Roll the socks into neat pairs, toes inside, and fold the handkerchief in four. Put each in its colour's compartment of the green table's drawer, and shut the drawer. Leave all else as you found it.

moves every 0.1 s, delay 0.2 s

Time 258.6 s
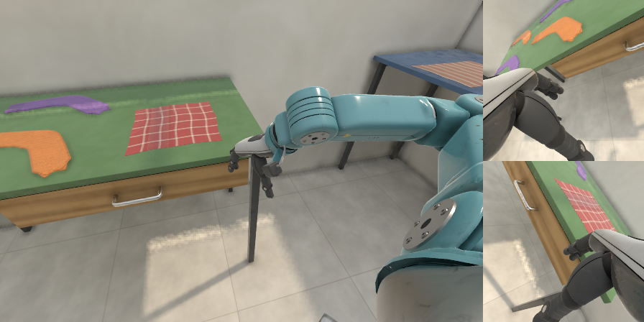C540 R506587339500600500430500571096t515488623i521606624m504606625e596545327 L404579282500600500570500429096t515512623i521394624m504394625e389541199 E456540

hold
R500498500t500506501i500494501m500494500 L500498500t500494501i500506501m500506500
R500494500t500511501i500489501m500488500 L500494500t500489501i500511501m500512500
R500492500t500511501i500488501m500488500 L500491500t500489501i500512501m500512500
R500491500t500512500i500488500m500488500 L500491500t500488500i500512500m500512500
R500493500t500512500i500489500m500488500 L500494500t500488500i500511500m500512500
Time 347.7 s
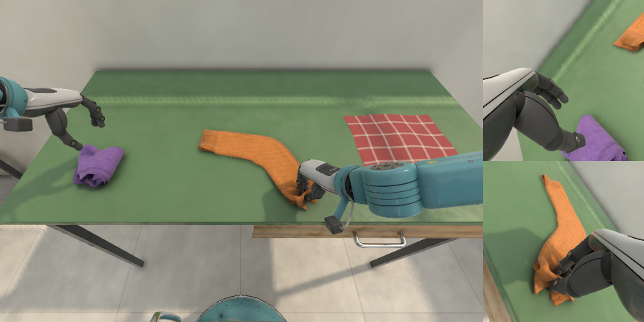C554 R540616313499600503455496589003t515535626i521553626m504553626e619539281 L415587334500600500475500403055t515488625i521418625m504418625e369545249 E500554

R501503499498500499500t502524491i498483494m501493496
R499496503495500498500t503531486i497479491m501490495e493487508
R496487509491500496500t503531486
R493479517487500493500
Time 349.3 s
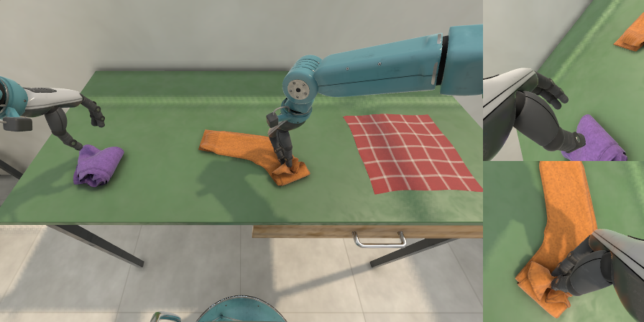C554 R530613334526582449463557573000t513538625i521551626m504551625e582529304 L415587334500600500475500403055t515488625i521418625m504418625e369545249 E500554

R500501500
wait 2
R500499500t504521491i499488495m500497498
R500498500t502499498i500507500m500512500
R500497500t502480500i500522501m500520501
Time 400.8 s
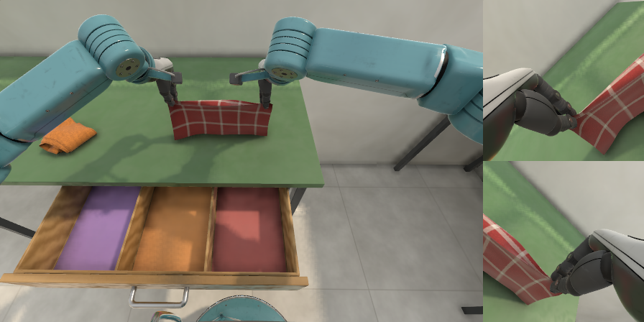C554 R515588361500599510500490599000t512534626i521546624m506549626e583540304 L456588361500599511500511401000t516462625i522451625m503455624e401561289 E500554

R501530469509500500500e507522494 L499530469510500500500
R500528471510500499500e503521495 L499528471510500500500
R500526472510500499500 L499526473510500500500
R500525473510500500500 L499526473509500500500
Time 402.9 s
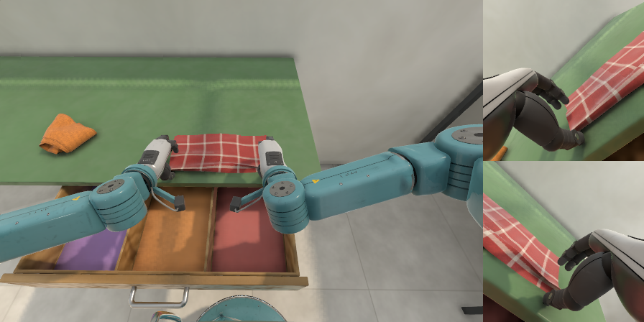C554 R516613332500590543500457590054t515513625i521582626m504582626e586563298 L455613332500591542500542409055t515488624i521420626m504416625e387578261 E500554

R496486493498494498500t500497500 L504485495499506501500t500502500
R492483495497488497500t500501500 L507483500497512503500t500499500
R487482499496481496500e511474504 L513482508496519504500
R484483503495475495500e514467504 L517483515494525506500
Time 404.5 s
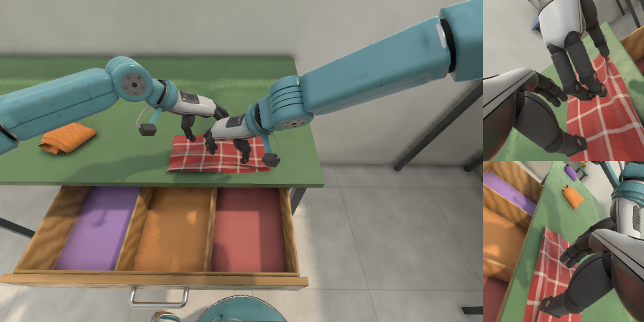C554 R492603332495600508406492533065t515507624i521587626m504587625e576518303 L479603349506599508406509466064t515493624i521414626m504413625e399553290 E500554

R494501501497491499500 L507502506498509502500
R494501501497490498500 L507501506498509502500
R493501501498490498500 L506501506498510503500
R491501501498487497500 L508501508497513503500
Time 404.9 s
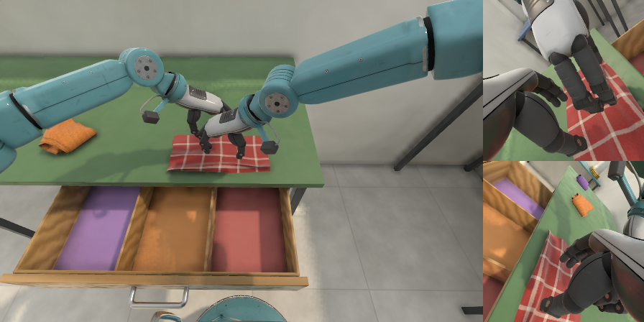C554 R489603334496600505402495521065t515507624i521587626m504587625e573520305 L482603352504600505402505480064t515493624i521414626m504413625e406554295 E500554

R489502502497484497500 L511501510497515503500
R492502502497489498500 L509501507498511502500
hold
hold
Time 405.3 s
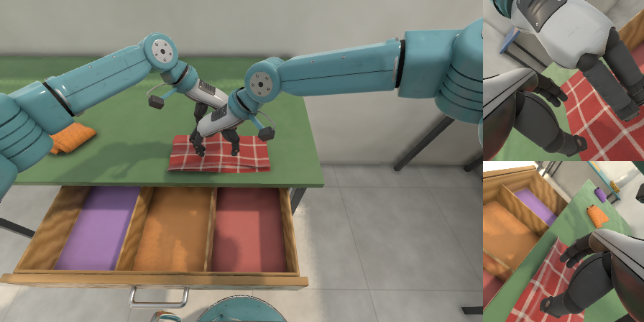C554 R486604334500600500400500502065t515507624i521587626m504587625e571532306 L485603355501600500400501499064t515493624i521414626m504413625e417553300 E500554

hold
R501508500t500503500i500499500m500497500 L500509501t500497500i500502500m500503500
R501516499t500505500i500496500m500495500 L500517502t500494500i500504500m500505500
R500523499t500505500m500495500 L500523502m500505500
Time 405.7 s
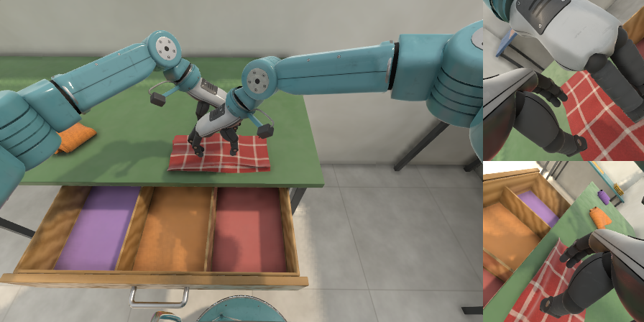C554 R485604334500600500400500501065t515507624i521587626m504587625e570534307 L486604355500600500400500500064t515493624i521414626m504413625e420553301 E500554

R500524499t500505500i500496500m500495500e495512500 L501524502t500495500i500504500m500505500
R500523499t500504500i500496500m500495500 L501523502500501501500t500496500i500504500m500505500
R500519499t500504500i500496500m500495500 L500519502t500496500i500504500m500505500
R500512499t500504500i500495500m500495500 L500512501t499496500i500505500m500505500
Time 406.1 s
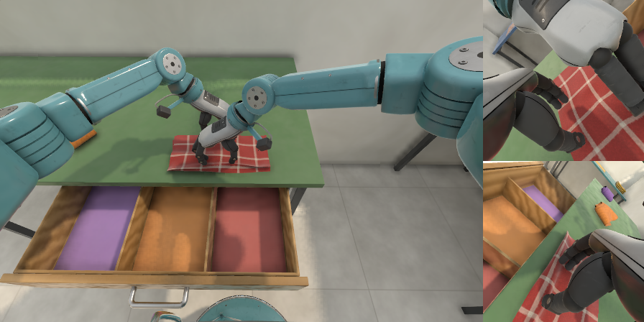C554 R486613334500600500400500501054t515512624i521582626m504581625e569539307 L486614356500600500400500500053t516487624i521418626m504419625e423557301 E500554

Rt500504500i501495500m500495500 Lt499496500i500505500m500505500
Rt500504500i501495500m500495500 Lt500496500i500506500m500505500
Rt500504500i500494500m500495500 Lt500496500i500506500m500505500
Rt500504500i500494500m500495500 Lt500496500i500506500m500505500
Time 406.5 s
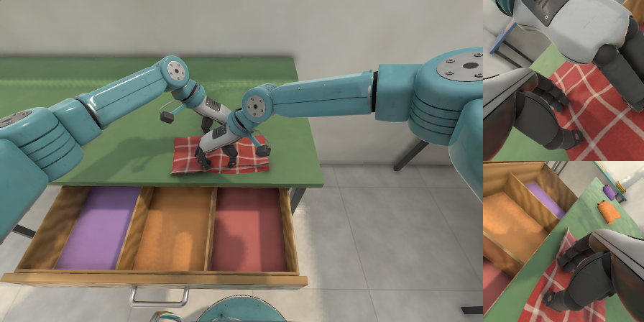C554 R485617334500600500400500501045t515516624i521577626m504575625e568542307 L486617357500600500400500501043t515483624i521423626m504426625e425559301 E500554

Rt500505500i500494500m500495500 Lt500496500i500506500m500505500
Ri500494500m500495500 Lt500496500i500506500m500505500
Rt500505500i500494500m500495500 Lt500496500i500506500m500505500
Rt500505500i500494500m500495500 Lt500496500i500507500m500505500
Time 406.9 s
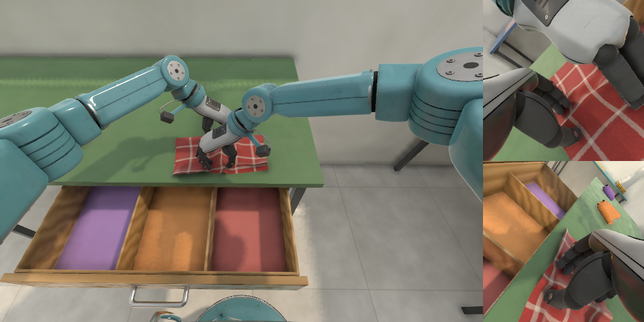C554 R485617334500600500400500501036t515519624i521571626m504569625e568542307 L486617357500600500400500501034t515479624i521429626m504432625e425559301 E500554

Rt500505500i500493500m500495500 Lt500495500i500507500m500505500
Rt500505500i500493500m500495500 Lt500495500i500507499m500505500
R501504500t500506500i500493500m500495500 Lt500495500i500507499m500505500
Rt500506500i500492499m500495500 Lt500495500i500507500m500505500
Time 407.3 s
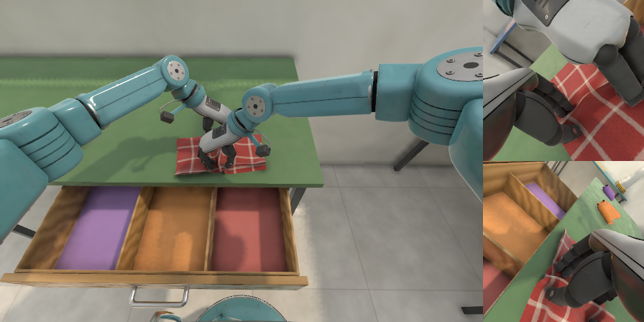C554 R485617334499600500400499501026t515523625i521565626m504563625e568542307 L486617357500600500400500501023t515474624i521436626m504438625e425559301 E500554

Rt500506500i500492499m500495500 Lt500495500m500505500
Rt500507500i500492499m500495500 L499503500500500500500t500495500i500505500m500505500
Rt500507500i500494500m500495500 Lt500494500i500507500m500505500
Rt500507500i500494500m500495500 Lt500494500i500507500m500505500
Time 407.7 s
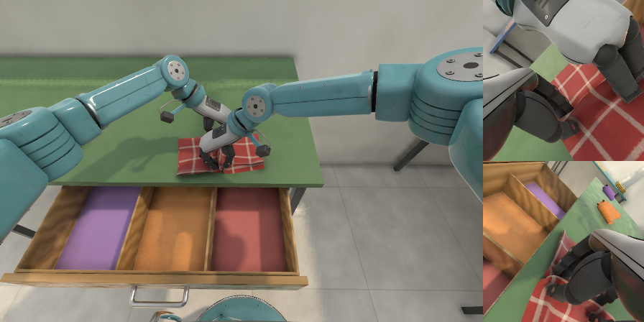C554 R485617334500600500400500501014t515528625i521557626m505557626e568542307 L486617357500600500400500501011t515469625i521442626m504444625e425559301 E500554

R500504500500500500500t500502499i500494499m500494499 Lt500494500i500508499m500505500
Ri500494498m500494499 Lt500493500i500508498m500506500
Rt500505499i500497499m500499500 Lt500497499i500504499m500504499
Rt501515497i499493498m500499499 Lt501486495i499510496m500504497
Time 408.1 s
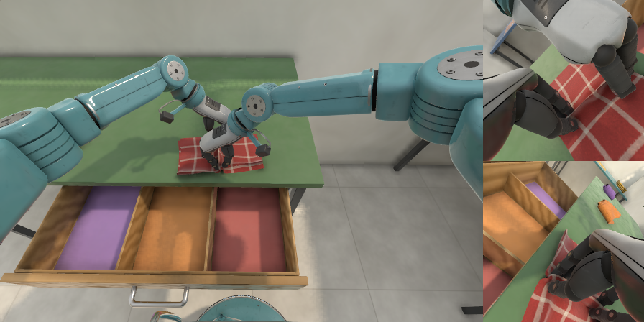C554 R486617334500600500400500501005t515531625i521551626m505550625e568541307 L486617357500600500400500501002t515466625i521448626m504448626e425559301 E500554

R500501500t503524493i498487495m500496497 L499502500t502476491i498516493m501508496
R500490500t504529489i498482492m500493496 L499490500t503469487i497520490m501510495
R500475500t504527489 L499475501e492486503
R500460500i499482492m501492496 L500460501e491478504
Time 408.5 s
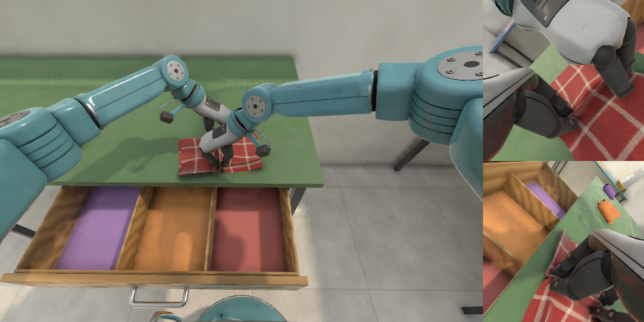C554 R486617334500600500400500501000t514535624i521549625m504550625e568541307 L486616356500600500400500501000t515464625i519450625m505450626e425559301 E500554

R500453499t505528489m501492496 L500453500e492476504
R500449500e505468497 L500449500e494475503
R500451500e504470497 L500450500e496476503
R500457500i499481491m501491495 L500456500e499478503
